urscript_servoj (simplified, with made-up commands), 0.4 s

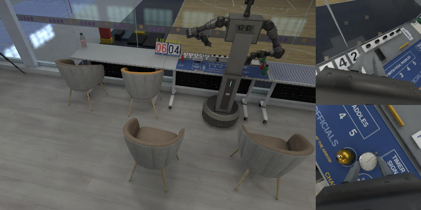R joints -5 40 -53 107 -27 -41 18, 228 -162 800, 14 40 -91, 94 -34 0, 51. L joints 5 65 -45 114 -18 -17 52, 419 310 961, 53 -47 -71, -67 -75 0, 27. Torso joints 944. Base. Camera -2401 427 2269, 72 17 -67, 22 -97 0
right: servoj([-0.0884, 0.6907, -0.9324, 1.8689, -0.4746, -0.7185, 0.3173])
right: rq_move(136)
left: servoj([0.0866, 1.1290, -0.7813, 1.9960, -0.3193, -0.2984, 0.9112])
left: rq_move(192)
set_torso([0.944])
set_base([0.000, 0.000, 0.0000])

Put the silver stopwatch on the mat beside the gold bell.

right: servoj([-0.1182, 0.7232, -0.9337, 1.8849, -0.4465, -0.6986, 0.2896])
right: rq_move(163)
left: servoj([0.0859, 1.1292, -0.7814, 1.9972, -0.3185, -0.3000, 0.9110])
set_base([0.000, 0.000, 0.0002])
